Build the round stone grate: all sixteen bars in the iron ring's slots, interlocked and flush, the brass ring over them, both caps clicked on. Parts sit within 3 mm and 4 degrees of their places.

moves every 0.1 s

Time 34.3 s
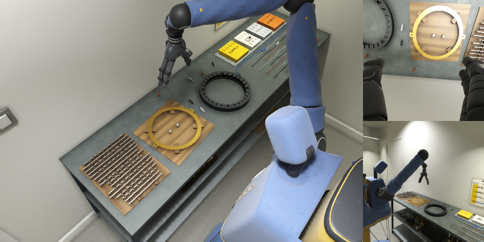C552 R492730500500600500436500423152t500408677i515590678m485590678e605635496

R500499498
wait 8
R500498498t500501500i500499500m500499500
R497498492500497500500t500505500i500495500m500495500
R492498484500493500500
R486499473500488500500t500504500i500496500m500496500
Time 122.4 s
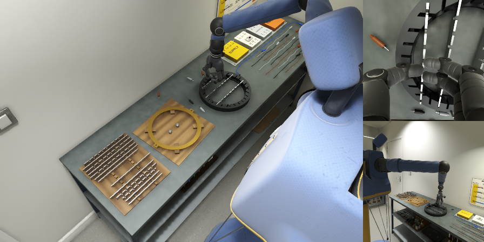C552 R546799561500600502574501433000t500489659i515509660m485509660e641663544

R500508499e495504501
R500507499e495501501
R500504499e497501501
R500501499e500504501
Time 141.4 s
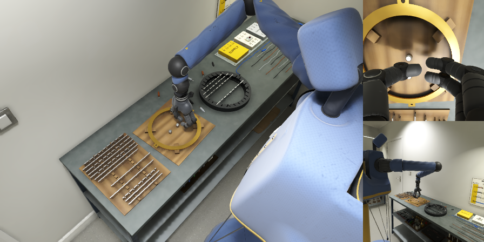C552 R499793473503600498574496433005t500485659i515513660m485513660e573663536

R471499452499500500500e455506481
R471499452e455506479
R470498451
R470499451
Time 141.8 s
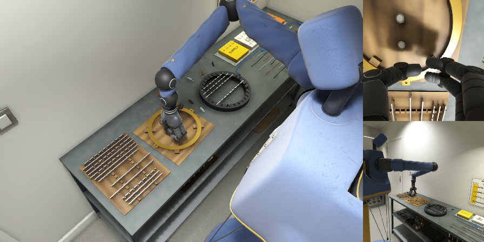C552 R486792453504600497574495433005t500485659i515513660m485513660e552665527

R471500451499500499500
R470498452
R470499451e458506468
R471500451e459504466
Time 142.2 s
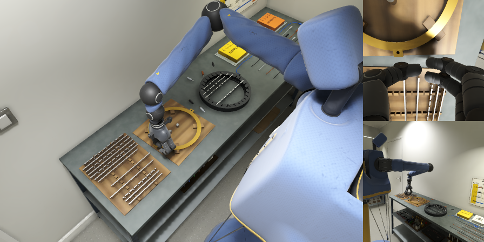C552 R474793433505600496574494433005t500485659i515513660m485513660e534668514

R471499451e460502464
R471498451499500500500
R471500451
R471502453
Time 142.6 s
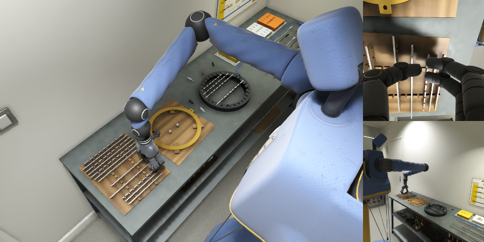C552 R462793412506600495574492433005t500485659i515513660m485513660e517670498

R472505455500500500500e464491456
R477509462e471492461
R484510473e482503474
R492509486e492509488
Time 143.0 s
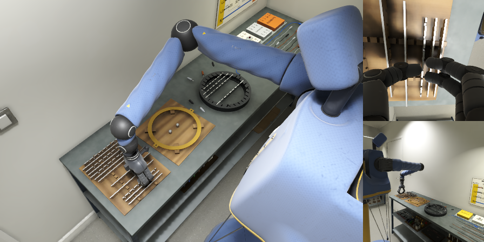C552 R452796397506600495574492433005t500485659i515513660m485513660e505669482

R498506495
hold
hold
hold
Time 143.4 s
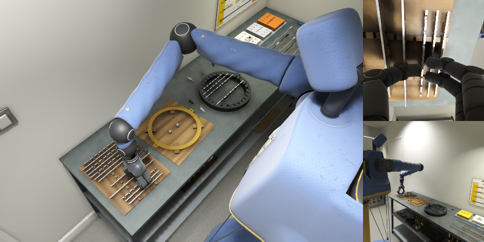C552 R451798396506600495574492433005t500485659i515513660m485513660e504670481

hold
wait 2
R501500499
hold
hold
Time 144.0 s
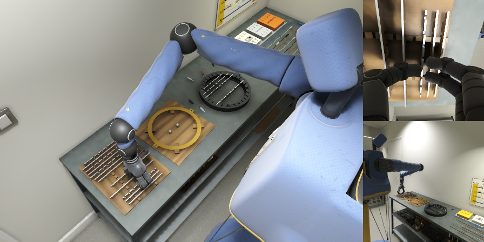C552 R451798396506600495574492433005t500485659i515513660m485513660e505670481

hold
R500504499
R500509499499500500500
R500511498
R500510499
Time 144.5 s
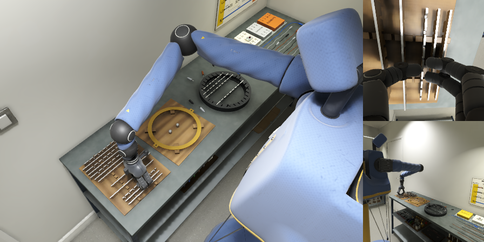C552 R451801396506600494574492433005t500485659i515513660m485513660e505673481

R501508499
R501506499
hold
hold
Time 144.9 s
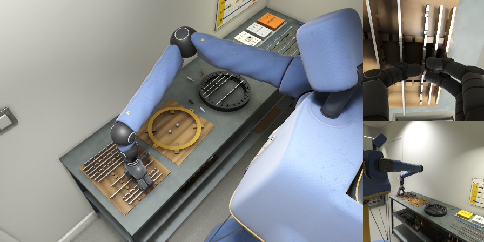C552 R451804396506600494574492433005t500486658i515513660m485513660e505675481

hold
R500500499t500504500i500496500m500495500
Rt500505500i500495500
Ri500495500m500495500
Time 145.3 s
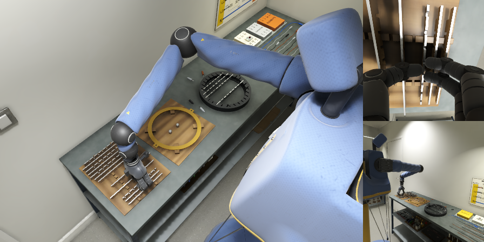C552 R451804396506600494574492433000t500489658i515511660m485510660e505675481

Rt500499500i500500499m500499499
Rt500501499i500499499m500498498
Rt500504497i500497498m500496497
Rt500507497i500494498m500494497
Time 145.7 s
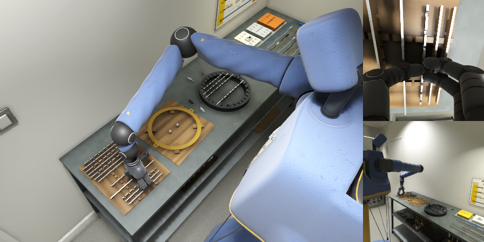C552 R451804396506600494574492433000t500489658i515509659m485509660e505675481

hold
hold
Rt500506496
Ri500494497
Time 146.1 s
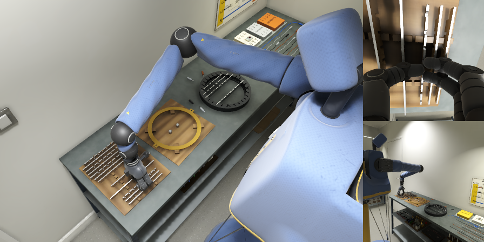C552 R451804396506600494574492433000t500490658i515509660m485509660e505675481

R501498499
R501495499
R500489499
R500483499
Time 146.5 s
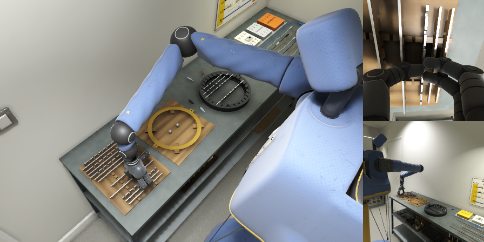C552 R451802396506600494574492433000t500489658i515509660m485509660e505674481

R500479498
R501478500
R508477507
R518479517
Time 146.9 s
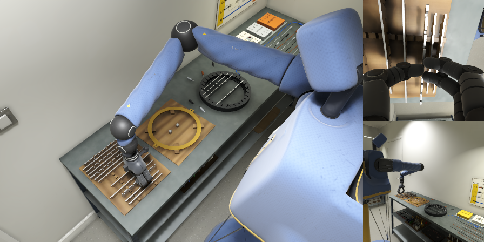C552 R453794397506600494574492433000t500489658i515509660m485509660e506668484

R528484529501500500500e522485531
R536489536e528486537
R540493540
R541497540501500500500
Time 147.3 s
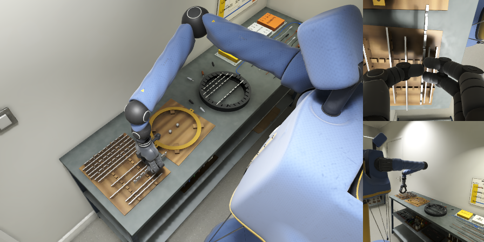C552 R466789411505600495574493433000t500489658i515509660m485509660e518662499

R541501540
R539499540e539494536
R539498540
R540498540501500500500
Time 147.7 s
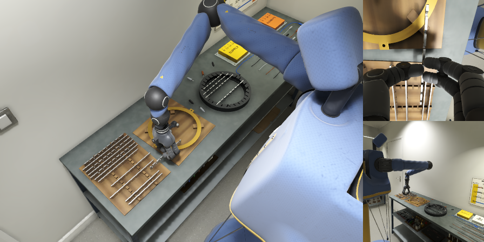C552 R483789428504600496574494433000t500489658i515509660m485509660e534661514

R540497540
R540499539e547496530
R540499539501500499500e548495528
R540499540e551496527
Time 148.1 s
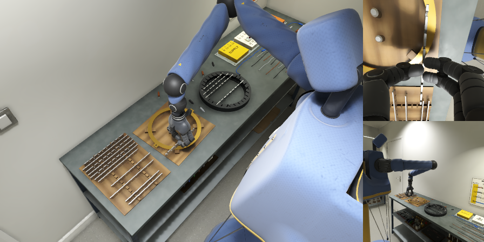C552 R499789446504600497574495433000t500489658i515509660m485509660e554659528

R539497540501500500500e553495525
R540498540e557496524
R540499539501500500500e559498522
R540499540e562498520
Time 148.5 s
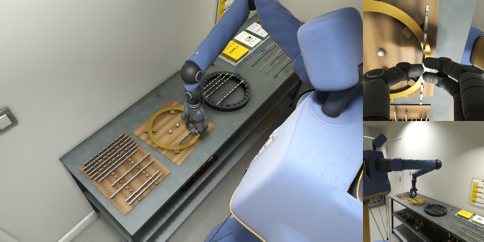C552 R516789463503600498574496433000t500489658i515509660m485509660e578657538

R539498540501500500500e563497517
R539498540e563499513
R539499539502500500500e564500511
R539498539e565498508
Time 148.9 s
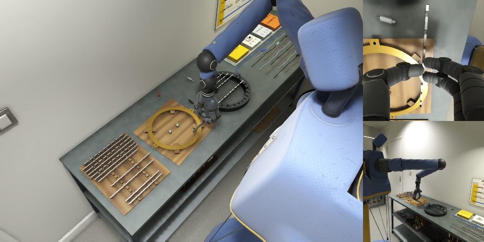C552 R530789479503600498574497433000t500489658i515509660m485509660e604656544

R540498539e567498505
R539498540501500500500e570501502
R539499540e567505498
R539498540502500500500e566504495
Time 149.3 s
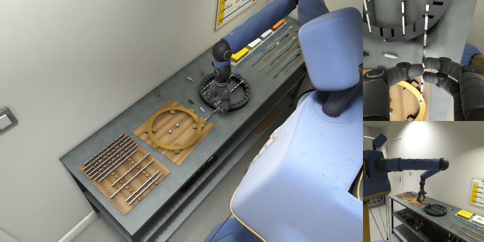C552 R549789498502600499574498433000t500489658i515509660m485509660e632656545

R539498539e564504492
R539498539e564504490
R538499540501500501500e562507486
R538501539e558508484
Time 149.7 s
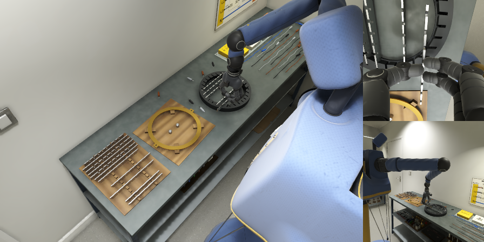C552 R566789516501600501574499433000t500489658i515509660m485509660e659657541

R537506537e551513484
R532507534502500500500e545517485
R522513523
R512515510
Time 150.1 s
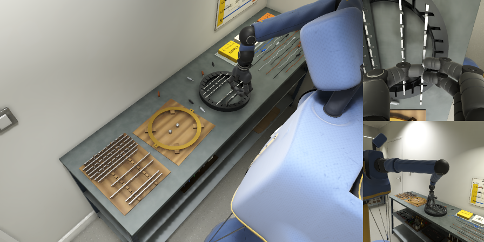C552 R579794530501600501574500433000t500489658i515509660m485509660e676664535

R503508502
hold
hold
hold
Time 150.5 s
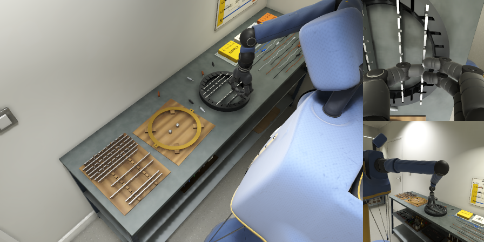C552 R580796531501600502574500433000t500489658i515509660m485509660e677664535

hold
hold
R499498499
hold
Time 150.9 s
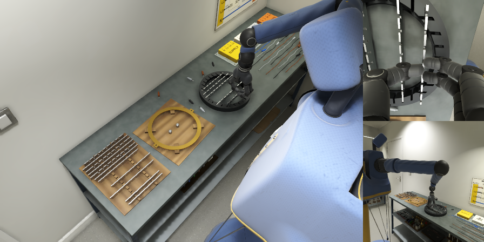C552 R580796531501600502574501433000t500489658i515509660m485509660e677664535

hold
hold
R500499499
R500500499i500494496
R500502499
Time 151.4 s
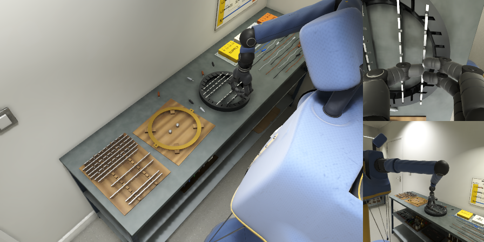C552 R580796531501600502574501433000t500489658i515509660m485509660e676664535

R500502499
R499502498
R499501498
R500501498500500501500
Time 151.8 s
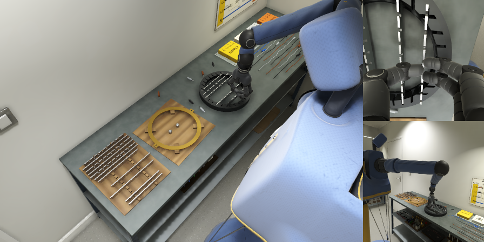C552 R579798531501600502574501433000t500489658i515509660m485509660e675665535

R501501499499500502500
hold
R500499499
hold
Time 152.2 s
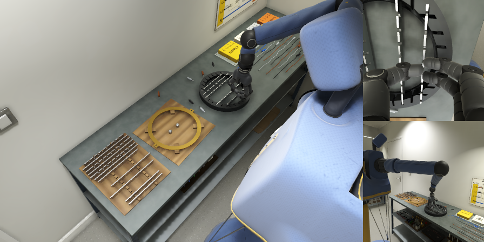C552 R580799531500600501574501433000t500489659i515509660m485509660e677665535

hold
R500502498498501501500
R501506498
R501509499498500501500
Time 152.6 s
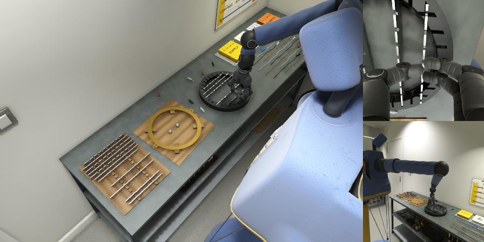C552 R580801531499600499574500432000t500489659i515509660m485509660e677666534

R500507499
R500505499
hold
R500500499
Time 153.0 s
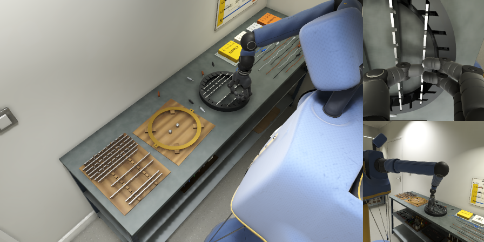C552 R580804531498600498574500433000t500489658i515509660m485509660e677667535

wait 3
Rt500503498i500497498m500497499
Rt500499500i500499500m500499500
Rt500498500i500502500m500502500
Rt500497500i500503500m500503500e503508499
Rt500498500
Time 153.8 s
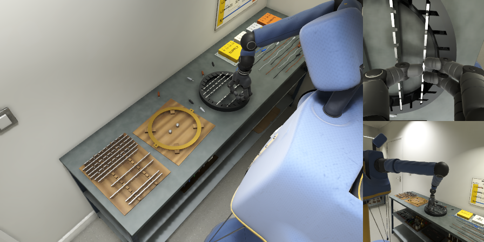C552 R580804531498600498574500433001t500487659i515511660m485510660e677667535

Rm500503500
R500493498
R499485497m500501500
R490478491
